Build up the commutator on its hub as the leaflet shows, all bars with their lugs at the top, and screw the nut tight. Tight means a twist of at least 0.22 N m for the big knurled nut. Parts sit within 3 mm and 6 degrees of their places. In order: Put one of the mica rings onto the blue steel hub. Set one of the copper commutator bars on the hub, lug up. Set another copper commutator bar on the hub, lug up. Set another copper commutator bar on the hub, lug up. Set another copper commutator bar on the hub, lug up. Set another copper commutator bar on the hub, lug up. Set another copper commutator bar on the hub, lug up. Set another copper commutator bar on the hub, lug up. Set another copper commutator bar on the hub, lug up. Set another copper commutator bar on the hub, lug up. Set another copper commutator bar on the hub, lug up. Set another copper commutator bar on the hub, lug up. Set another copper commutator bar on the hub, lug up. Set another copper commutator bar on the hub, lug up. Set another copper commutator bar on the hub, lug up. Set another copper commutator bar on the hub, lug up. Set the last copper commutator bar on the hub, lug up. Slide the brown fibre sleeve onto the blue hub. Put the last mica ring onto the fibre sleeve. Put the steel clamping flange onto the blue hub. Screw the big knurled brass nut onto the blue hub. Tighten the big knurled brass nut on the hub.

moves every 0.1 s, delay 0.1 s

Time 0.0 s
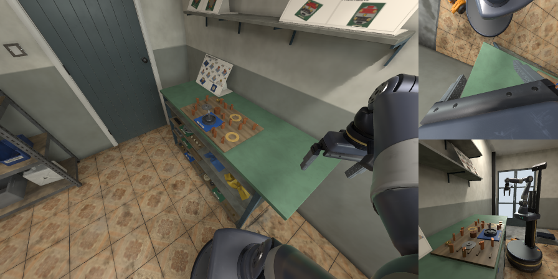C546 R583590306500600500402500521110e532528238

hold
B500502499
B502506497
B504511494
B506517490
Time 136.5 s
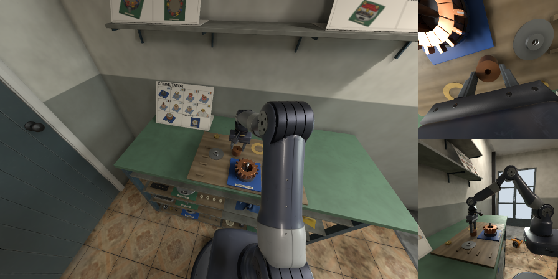C546 R539655382500600499402500521053e541550312

R503456486
R505458477
R507465467
R509473460
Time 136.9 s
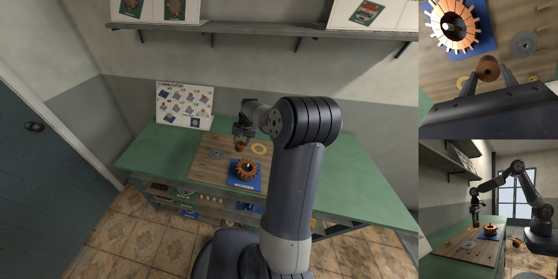C546 R540638373500600500402500521053e542540298

R510481456
R510488456
R509493460
R507496467
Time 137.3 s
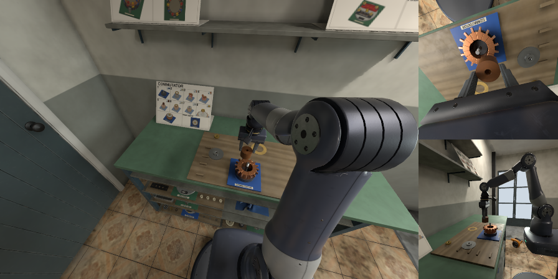C546 R545632355500600500402500521053e543532281

R504500478
R503503488
R502503495
hold
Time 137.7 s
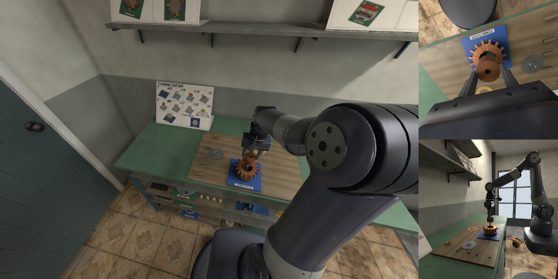C546 R546633349500600499402500521053e543530277

hold
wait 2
R500502500
R500505500500500499500
R501506500
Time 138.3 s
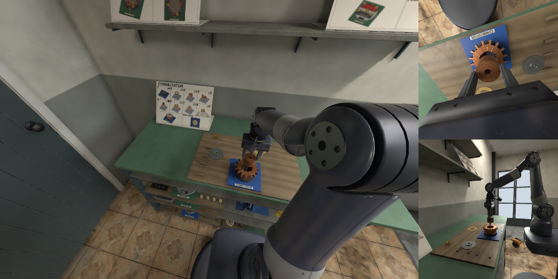C546 R546634349500600499402500521053e543530277

R501507500
R501510499
R500513499
R500514499
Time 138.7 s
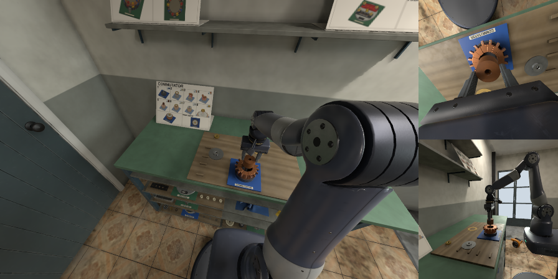C546 R546639349500600500402501521053e543531280

R500514499
R501511499
R501509499
R501505499
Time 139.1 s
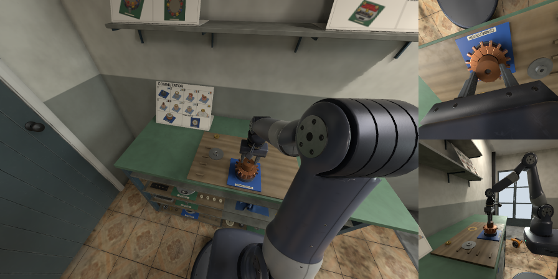C546 R546644349500600500402501521053e544532283

hold
hold
R500503499
R500507499
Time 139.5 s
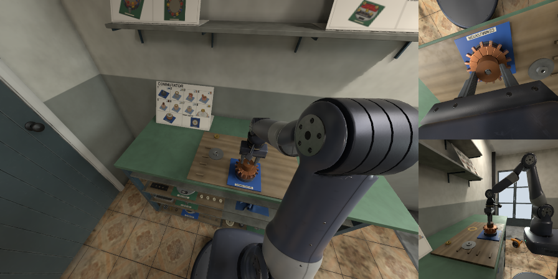C546 R546645349500600500402501521053e544533284

R501511499
R501513499
R501512499
R500510499500500500510
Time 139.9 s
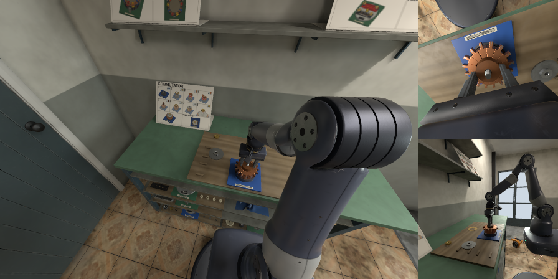C546 R546651349500600500402500521053e544534287

R500506499
hold
hold
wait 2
R500493500
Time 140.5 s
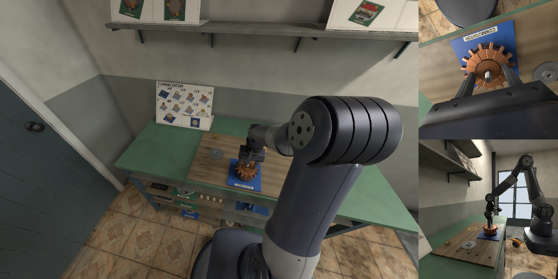C546 R546652349500600500402500521063e544534288

R501486501500500500540
R506487507500500500540
R512493516500500500540
R520500527500500500532
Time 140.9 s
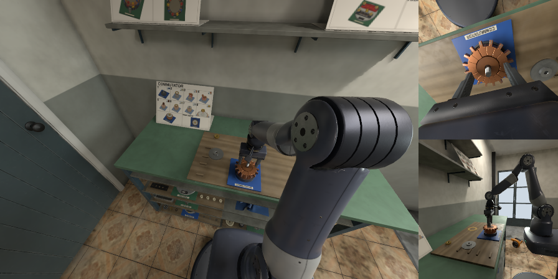C546 R547648352500600500402500521080e545534288

R525506535
R528510539
R527510539
R528511539
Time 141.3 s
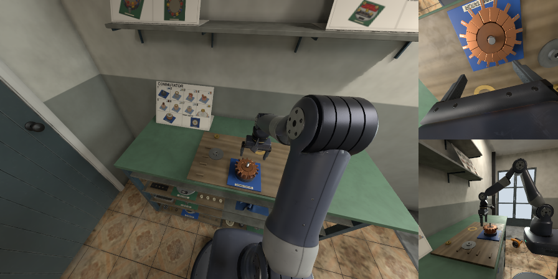C546 R558651367500600499402500521107e550542302

R528511538
R527512539501499500500
R526512537
R523512531
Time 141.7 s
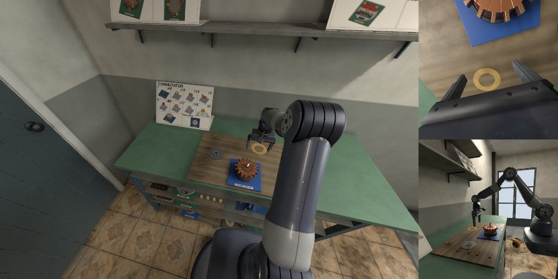C546 R569656384500600499402500520107e556554315

R518511525
R511509516
R506508508
hold
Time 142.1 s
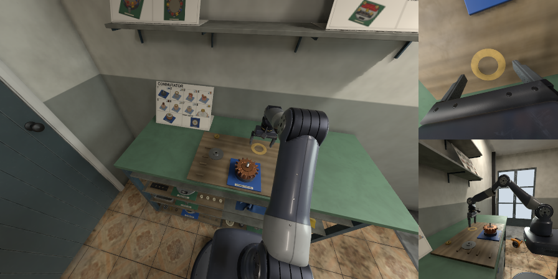C546 R576661394500600499402500520107e559562321

R501501500500500500500
hold
R500499499
hold
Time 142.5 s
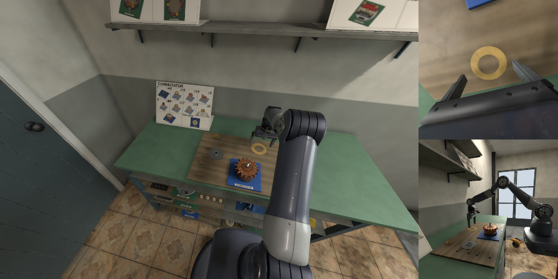C546 R576662394500600499402500520107e559563322

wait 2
R499511498
R498521498
R499520498
R500512499
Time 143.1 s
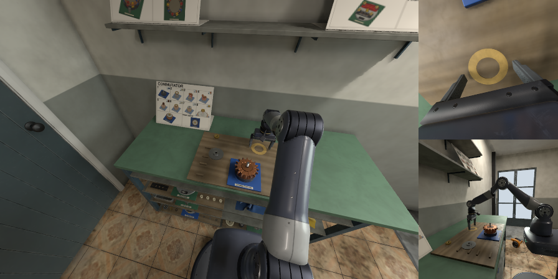C546 R576669394500600499402500520107e560565324

R500506499
R500503499
hold
hold
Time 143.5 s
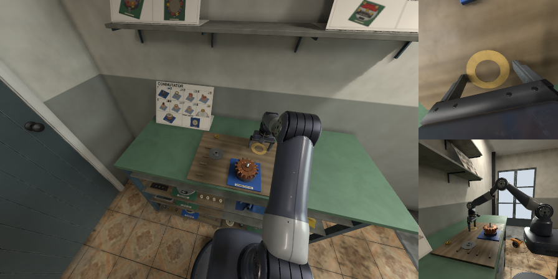C546 R576670394500600499402500520107e560566324

R500500499500500500475
hold
hold
hold
hold
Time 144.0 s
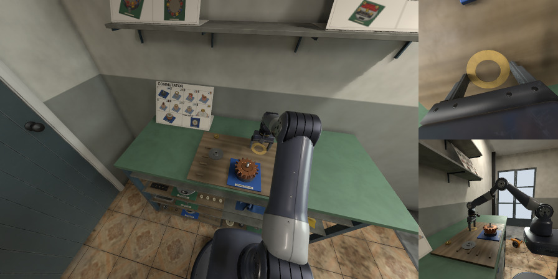C546 R576670394500600499402500520094e560566324

hold
R500492498
R499482496
R494469490
R489461483
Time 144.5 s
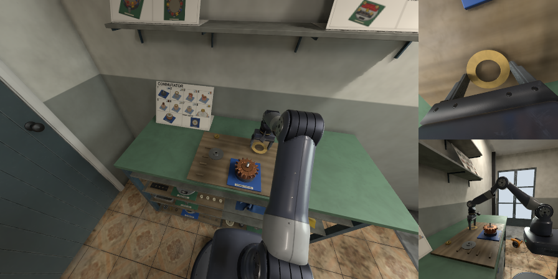C546 R575663392500600499402500520094e558561321

R483462473
R477468465
R473474461
R472478459
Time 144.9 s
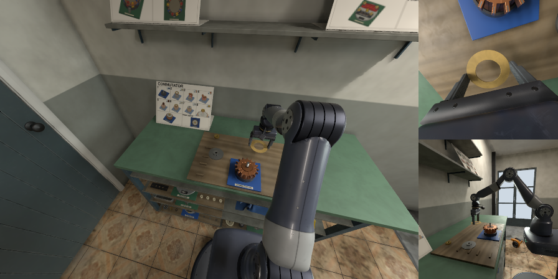C546 R566649379500600500402500520094e553546307

R472480457
R472481457
R472483457
R473487459
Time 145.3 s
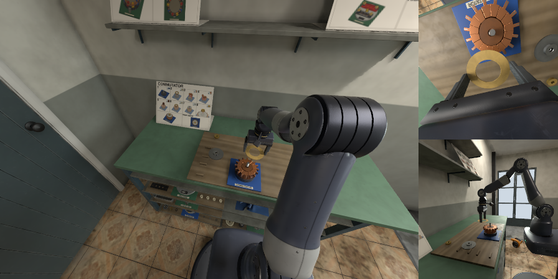C546 R553641361500600500402500520094e546535290

R477495465
R483506474
R491518486
R497526495
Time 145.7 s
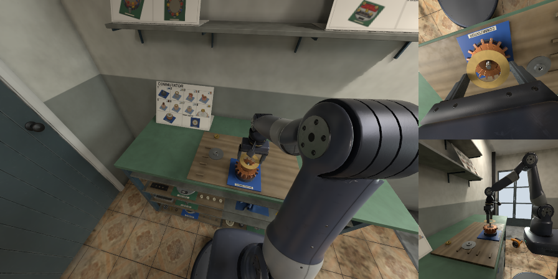C546 R546643349500600500402500520094e544532283

R500524499
R501515500
R501506500
R500502499
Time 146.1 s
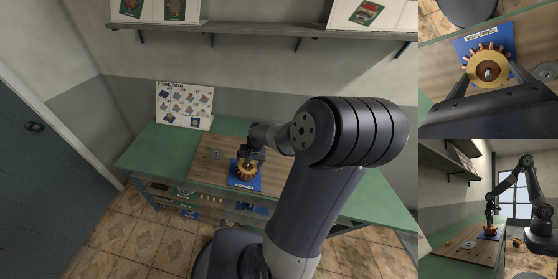C546 R546651349500600499402500520094e544534287

R500500499
hold
hold
R501501499
R501503499
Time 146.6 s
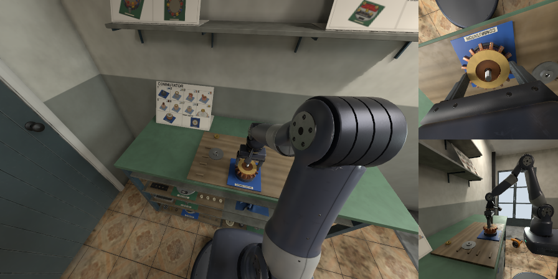C546 R546651349500600499402500520094e544534287

R501503499
R500502500500500500510
R500501500
hold
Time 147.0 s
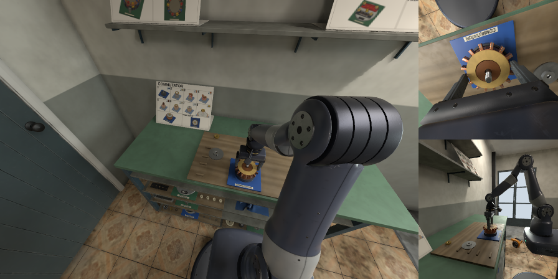C546 R546652349500600499402500520104e544534288

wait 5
R501501499
hold
hold
hold
